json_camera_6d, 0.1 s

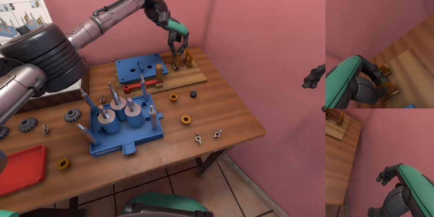R 383 -33 352, 1 58 82, 7 -82 57, 59, tips 15 10 125, 24 84 126, 6 84 126, -10 41 66, -22 39 60. L 58 -230 591, 1 59 81, -95 26 -18, 3, tips 15 -37 124, 23 -55 125, 6 -55 125, -10 -42 57, -22 -41 52. Base. Head 6 46. Camera 1265, -2 -58 -81
{"right": {"position": [0.383, -0.033, 0.352], "rotation": [-0.997, -0.053, 0.049, 0.071, -0.815, 0.575], "gripper": 0.059, "thumb": [0.015, 0.010, 0.125], "index": [0.024, 0.084, 0.126], "middle": [0.006, 0.084, 0.126], "ring": [-0.010, 0.041, 0.066], "little": [-0.022, 0.039, 0.060]}, "left": {"position": [0.058, -0.230, 0.591], "rotation": [0.312, 0.766, -0.562, -0.950, 0.258, -0.176], "gripper": 0.003, "thumb": [0.015, -0.037, 0.124], "index": [0.023, -0.055, 0.125], "middle": [0.006, -0.055, 0.125], "ring": [-0.010, -0.042, 0.057], "little": [-0.022, -0.041, 0.052]}, "base": [0.000, 0.000, 0.000], "head": [0.111, 0.804]}

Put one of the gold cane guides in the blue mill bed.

{"right": {"position": [0.383, -0.033, 0.352], "rotation": [-0.997, -0.052, 0.049, 0.071, -0.816, 0.574], "gripper": 0.059, "thumb": [0.015, 0.010, 0.125], "index": [0.024, 0.084, 0.126], "middle": [0.006, 0.084, 0.126], "ring": [-0.010, 0.041, 0.066], "little": [-0.021, 0.039, 0.060]}, "left": {"position": [0.059, -0.236, 0.567], "rotation": [0.435, 0.721, -0.539, -0.900, 0.342, -0.269], "gripper": 0.000, "thumb": [0.017, -0.053, 0.118], "index": [0.022, -0.047, 0.123], "middle": [0.005, -0.048, 0.122], "ring": [-0.010, -0.042, 0.056], "little": [-0.021, -0.041, 0.051]}, "base": [0.000, 0.000, 0.000], "head": [0.111, 0.803]}
